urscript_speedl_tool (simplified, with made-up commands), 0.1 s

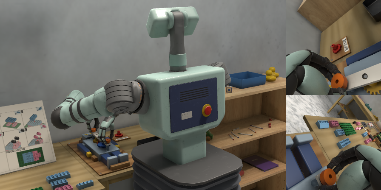R -175 654 1596, 1 100 1, -63 1 -78, 31, tips 13 18 104, 20 61 105, 6 61 105. L -262 654 1738, -1 100 -1, -58 -1 -81, 19, tips 12 -23 104, 20 -55 105, 5 -54 105. Base. Camera 754, 0 27 96, 100 2 0

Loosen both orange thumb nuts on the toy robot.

right: speedl(in_tool([0.003, 0.002, -0.002, 0.00, 0.00, 1.71]), a=5)
right: rq_move(155)
right: set_thumb([0.000, 0.000, 0.000])
right: set_index([0.000, 0.000, 0.000])
right: set_middle([0.000, 0.000, 0.000])
left: speedl(in_tool([0.004, 0.003, -0.003, 0.03, 0.01, -1.74]), a=5)
left: rq_move(241)
left: set_thumb([0.000, 0.000, 0.000])
left: set_index([0.000, 0.000, 0.000])
left: set_middle([0.000, 0.000, 0.000])
set_base([0.000, 0.000, 0.00])
